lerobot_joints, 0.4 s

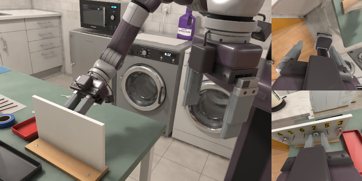R joints -5 52 18 81 -53 -38 27, 657 -29 105, 66 55 -51, 63 -78 -1, 28. L joints 8 14 15 97 0 54 -8, 443 240 241, 0 0 -100, 0 -100 0, 94. Torso joints 715. Base. Camera 676 482 418, -34 -84 -42, -94 35 6
{"right_j1.pos": -4.7, "right_j2.pos": 51.6, "right_j3.pos": 18.3, "right_j4.pos": 80.9, "right_j5.pos": -52.9, "right_j6.pos": -38.1, "right_j7.pos": 27.4, "right_grip.pos": 30, "left_j1.pos": 7.5, "left_j2.pos": 13.8, "left_j3.pos": 14.7, "left_j4.pos": 97.2, "left_j5.pos": 0.0, "left_j6.pos": 54.3, "left_j7.pos": -7.6, "left_grip.pos": 100, "t1.pos": 715.1, "forward.pos": 0.0, "left.pos": 0.0, "turn_left.pos": 0.0}

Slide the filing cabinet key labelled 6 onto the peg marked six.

{"right_j1.pos": -5.0, "right_j2.pos": 51.8, "right_j3.pos": 18.3, "right_j4.pos": 80.6, "right_j5.pos": -52.5, "right_j6.pos": -37.7, "right_j7.pos": 27.4, "right_grip.pos": 30, "left_j1.pos": 7.6, "left_j2.pos": 13.8, "left_j3.pos": 14.7, "left_j4.pos": 97.2, "left_j5.pos": 0.0, "left_j6.pos": 54.3, "left_j7.pos": -7.6, "left_grip.pos": 100, "t1.pos": 715.1, "forward.pos": 0.1, "left.pos": 0.0, "turn_left.pos": 0.0}
